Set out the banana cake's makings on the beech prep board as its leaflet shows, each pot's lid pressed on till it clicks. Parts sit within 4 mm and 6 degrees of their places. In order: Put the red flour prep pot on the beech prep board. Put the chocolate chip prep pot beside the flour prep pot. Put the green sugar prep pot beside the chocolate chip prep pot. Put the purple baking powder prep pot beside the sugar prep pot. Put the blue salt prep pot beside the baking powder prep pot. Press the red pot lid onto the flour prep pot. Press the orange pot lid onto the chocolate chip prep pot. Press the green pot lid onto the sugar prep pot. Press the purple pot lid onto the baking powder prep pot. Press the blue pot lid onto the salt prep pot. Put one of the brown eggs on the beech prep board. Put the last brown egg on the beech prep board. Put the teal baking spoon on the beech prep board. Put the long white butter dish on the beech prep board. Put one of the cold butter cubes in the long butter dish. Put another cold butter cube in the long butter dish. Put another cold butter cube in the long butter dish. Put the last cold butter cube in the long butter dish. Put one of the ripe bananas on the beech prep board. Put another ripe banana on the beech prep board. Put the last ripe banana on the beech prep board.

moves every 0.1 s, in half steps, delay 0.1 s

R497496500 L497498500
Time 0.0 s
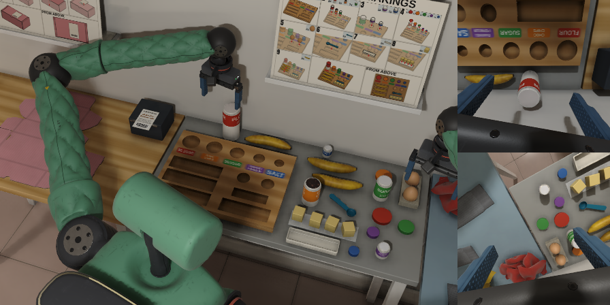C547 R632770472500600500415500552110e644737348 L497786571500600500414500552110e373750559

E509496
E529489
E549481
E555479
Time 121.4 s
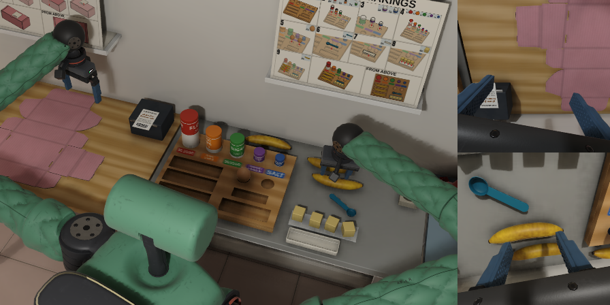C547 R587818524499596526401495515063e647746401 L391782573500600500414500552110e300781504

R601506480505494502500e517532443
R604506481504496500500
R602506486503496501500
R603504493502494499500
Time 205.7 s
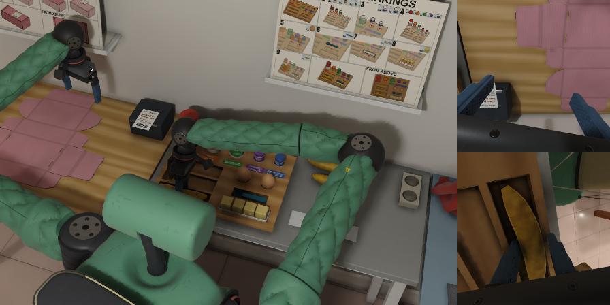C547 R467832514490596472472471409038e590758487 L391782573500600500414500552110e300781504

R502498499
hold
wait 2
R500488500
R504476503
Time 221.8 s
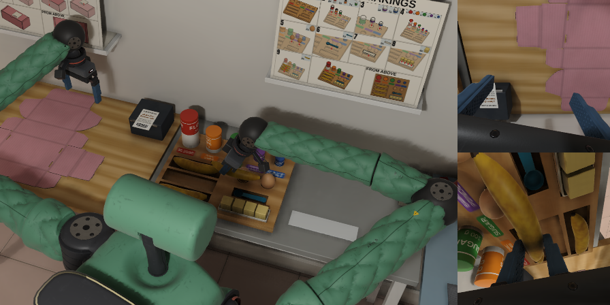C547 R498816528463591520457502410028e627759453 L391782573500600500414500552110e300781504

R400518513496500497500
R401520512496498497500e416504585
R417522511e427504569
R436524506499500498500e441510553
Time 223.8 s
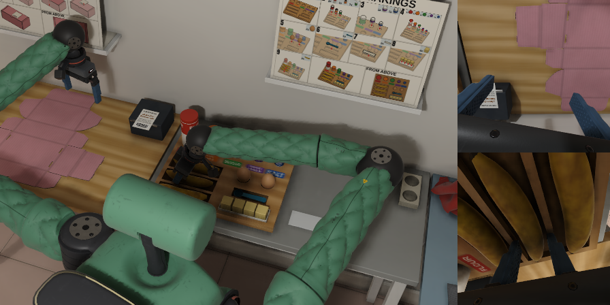C547 R465831532465592516460500408038e601763480 L391782573500600500414500552110e300781504

hold
hold
R505488496
R508478494
R511464490499500498500
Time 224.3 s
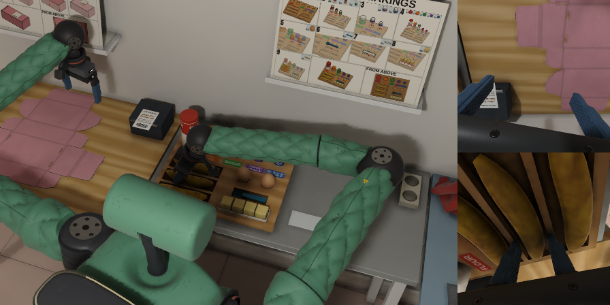C547 R465830532465592516460501408038e602763480 L391782573500600500414500552110e300781504

R513450485497500493532e496466495
R506436475492500484500e475440503
R494428465491500476500e456424510
R486424458488500470500e438414514
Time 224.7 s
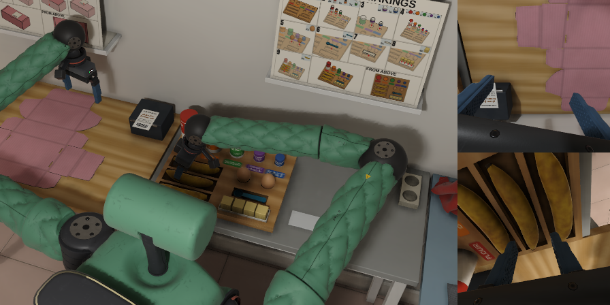C547 R467819528473595512460500409059e601754478 L391782573500600500414500552110e300781504

R485424454485500469500e431416513
R486430458486500471500e435428512
R489444463489500477500e443446510
R492460475493500486500e459466507
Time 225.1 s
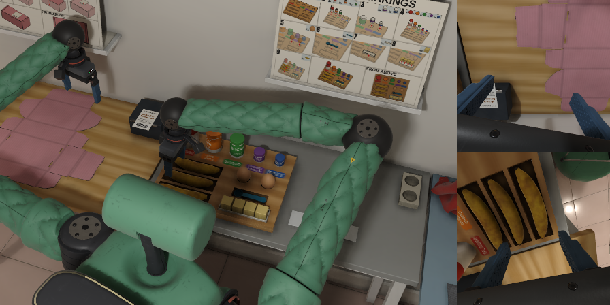C547 R464804519494600503460501408070e588735479 L390782573500600500414500552110e300781504

R497472484496500491500
R497486490
hold
hold
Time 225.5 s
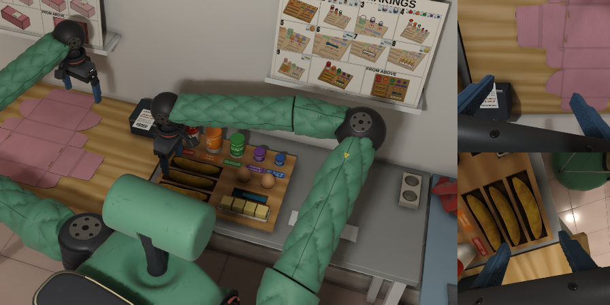C547 R463799517500600501460500409070e583729479 L391782573500600500414500552110e301781505

R501498497
hold
hold
hold
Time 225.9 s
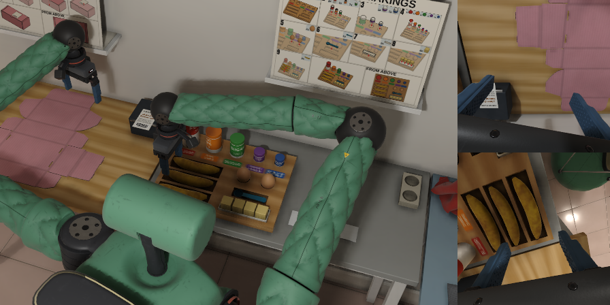C547 R463799517500600500460500408070e583729479 L391782573500600500414500552110e301781505

hold
hold
hold
hold
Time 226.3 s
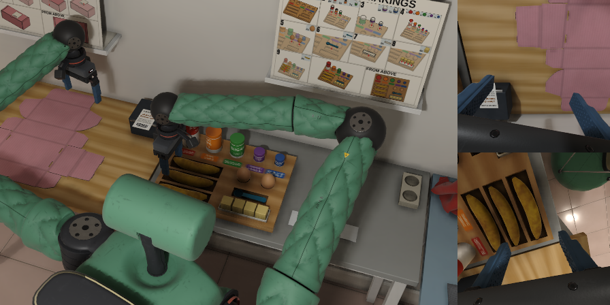C547 R463799517499600500460500408070e583729479 L391782573500600500414500552110e301781505

done
